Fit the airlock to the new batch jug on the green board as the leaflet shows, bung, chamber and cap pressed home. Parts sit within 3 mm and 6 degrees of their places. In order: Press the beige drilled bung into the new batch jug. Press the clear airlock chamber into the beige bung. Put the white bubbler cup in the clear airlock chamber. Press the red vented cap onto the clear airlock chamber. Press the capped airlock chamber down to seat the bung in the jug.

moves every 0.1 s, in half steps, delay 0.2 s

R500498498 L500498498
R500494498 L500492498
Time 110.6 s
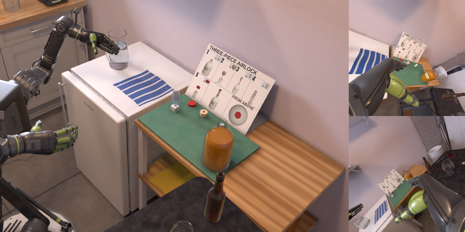C541 R420711475522532592597501476096t515488623i521606624m504606625r487607622l472604602e376763401 L442728620558534426428477434096t515512623i521394624m504394625r487393622l472396602e359774638

R497480496e500482500 L497478496e500482500
R497462496e498464500 L497462496e500464500
R499450496e500452500 L499450496e500452500
R500448498e502450500 L500446498e505450503
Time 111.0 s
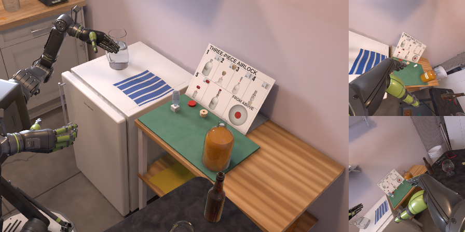C541 R420707475522532592597501476096t515488623i521606624m504606625r487607622l472604602e377758401 L442724620558534425428477434096t515512623i521394624m504394625r487393622l472396602e359770638

R500450498e504452499 L500448498e505452503
R498458498e502460500 L498456498e500460500
R498470498e494472501 L498470498e493468495
Re494486499 L498484498e491484493
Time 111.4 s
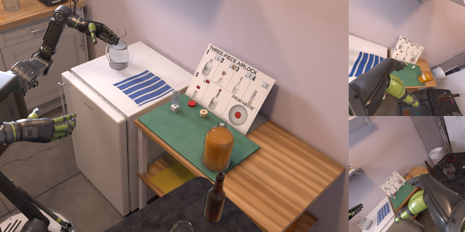C541 R420698475522532592597501476096t515488623i521606624m504606625r487607622l472604602e377750401 L442714620558534426428477434096t515512623i521394624m504394625r487393622l472396602e360762638

hold
hold
hold
R498496498
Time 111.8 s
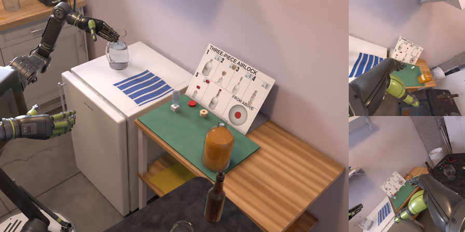C541 R420695475522532592597501476096t515488623i521606624m504606625r487607622l472604602e376746401 L442712620558534426428477434096t515512623i521394624m504394625r487393622l472396602e359758637

hold
B506502500
B516505500
B528508500
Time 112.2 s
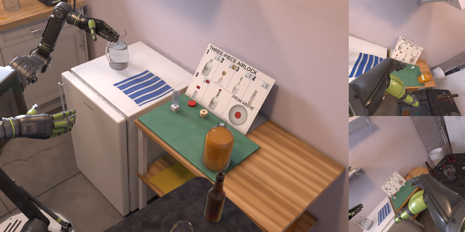C541 R420695475522532592597501476096t515488623i521606624m504606625r487607622l472604602e377746401 L442712620558533426428477434096t515512623i521394624m504394625r487393622l472396602e360757638

B538511500
B547514500
B553516500
B557517500
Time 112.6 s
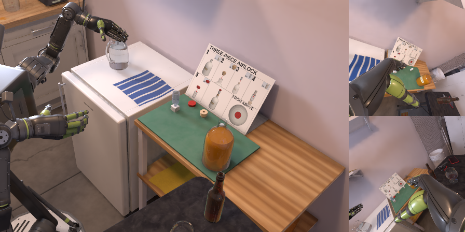C541 R437695474522532592597501476096t515488623i521606624m504606625r487607622l472604602e393746401 L458712620558534426428477434096t515512623i521394624m504394625r487393622l472396602e376757637

B558517501
B556517501
B553516500
B547514500
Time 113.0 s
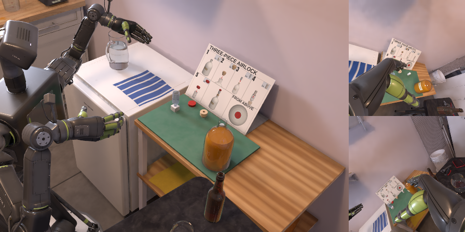C541 R463695474522532592597501476096t515488623i521606624m504606625r487607622l472604602e419746400 L485712619558534426428477434096t515512623i521394624m504394625r487393622l472396602e401757637

B538511500
B528508500
B517505500
hold
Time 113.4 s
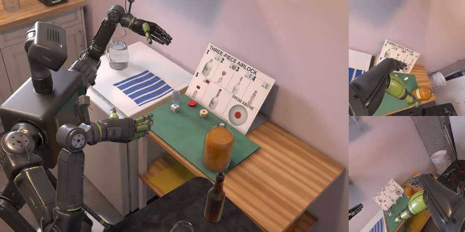C541 R482695474522532592597501476096t515488623i521606624m504606625r487607622l472604602e437746400 L503712619558534426428477434096t515512623i521394624m504394625r487393622l472396602e419757636

hold
hold
hold
hold
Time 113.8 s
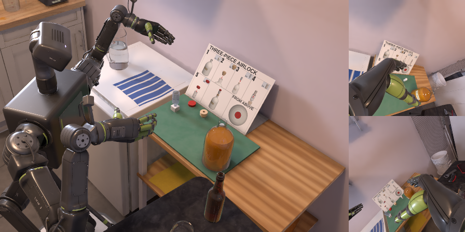C541 R481695474522532592597501476096t515488623i521606624m504606625r487607622l472604602e438746399 L503712619558533426428477434096t515512623i521394624m504394625r487393622l472396602e420758636

hold
hold
hold
hold
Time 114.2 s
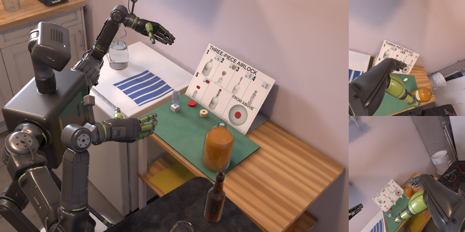C541 R483695474522532592597501476096t515488623i521606624m504606625r487607622l472604602e438746400 L504712619558534426428477434096t515512623i521394624m504394625r487393622l472396602e420757636

hold
Li499500500m500510500r500504501
Li497500500m500534493r500524499l501512505
Li495500500m501555471r501558481l505543504
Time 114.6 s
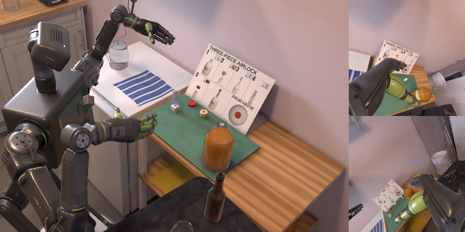C541 R482695474522532592597501476096t515488623i521606624m504606625r487607622l472604602e438746400 L504712619558534426428477434096t515512623i521394624m504395625r487394622l472396602e421757636

Li495500500m502550457r502561455l507563481
Lm502529460r503540449l506551455
Lm501509478r502512463l502524457
Ll500502476
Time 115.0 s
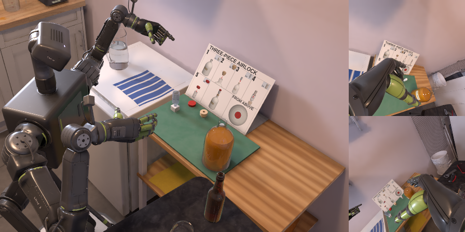C541 R482695474522532592597501476096t515488623i521606624m504606625r487607622l472604602e438746400 L504712619558534426428477434072t515512623i516395624m506455586r489459582l478459587e420757636

Lm500500495l501500494
Lt500499501i500502501r500500498l501500496
L504504501504502499500t500488502i500517502
L513512508508508499500t500488501
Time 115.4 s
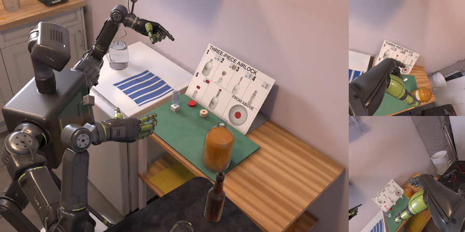C541 R482695474522532592597501476096t515488623i521606624m504606625r487607622l472604602e438746400 L504712619558534426428477434072t515512623i515395624m506456575r490460567l479462562e420757636

L526528514516514498500t500486501i500513500
L539542516522520497500i500502499
L547554517526524496500i500502500
L549558513528526496500t500498498
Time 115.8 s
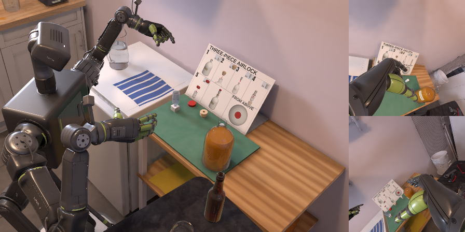C541 R482695474522532592597501476096t515488623i521606624m504606625r487607622l472604602e438746400 L509718622551541424422485439047t515496626i515412625m506456575r490460566l479461560e421758636

L548558507530524495500t500501500i500507500m500500499r500500499
L547558501529524493500t500490500i501516499m500500497r500500498l500499498
L544558497527526494500t500496500i500503500m500500499r500500499l500500499
L544558495528526496500t500498499i500494500m500500501r500500501
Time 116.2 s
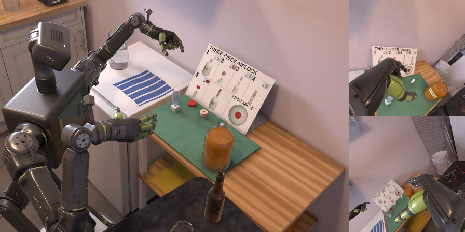C541 R482695474522532592597501476096t515488623i521606624m504606625r487607622l472604602e438746400 L520732624538555426411499454042t515495625i515419625m506456574r490460566l479461560e425758636

L543558491528524496500i499490500l500500501e517484507
L541558490527524494500
L539556488527526494500
L538552486527526494500
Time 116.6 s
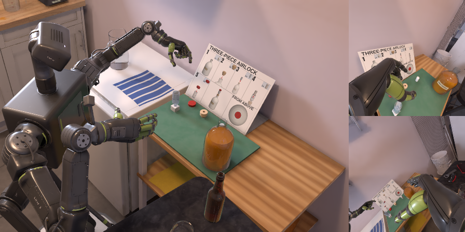C541 R482695474522532592597501476096t515488623i521606624m504606625r487607622l472604602e438746400 L529746623525569432404509474042t515492624i515414625m506456574r490460566l479461560e429755637

L536550484527526494500
L534550485527526492500
L532548483527526492500
L530546483527526492500
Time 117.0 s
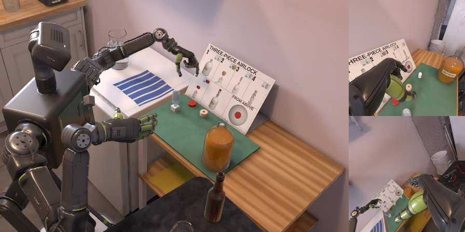C541 R482695474522532592597501476096t515488623i521606624m504606625r487607622l472604602e438746400 L537758621516580443401517496043t515493624i515414625m506456574r490460567l479461560e436752638

L528544484527526492500
L527542482525528492500e533470503
L527542482525528492500e533464503
L526540484525526492500
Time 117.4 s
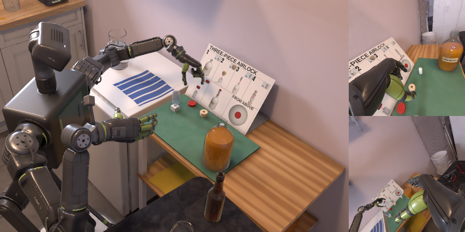C541 R482695474522532592597501476096t515488623i521606624m504606625r487607622l472604602e438746400 L543769618510590457404520520043t515493624i515414625m506456574r490460567l479461560e443747639

L524538484525526492500
L522536482525528492500
L520534487525528492500
L519532491523526492500e538502486
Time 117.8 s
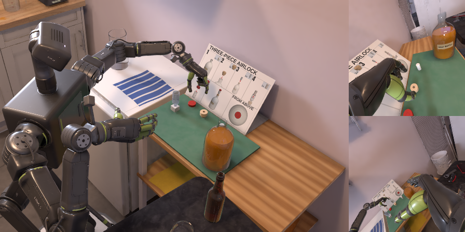C541 R482695474522532592597501476096t515488623i521606624m504606625r487607622l472604602e438746400 L549779615507596472412519544043t515493624i515414625m506456574r490460567l479461560e451738639

L517532491523526492500e533542477
L516532487523526492500
L519528489525528492500
L517526491525530492500
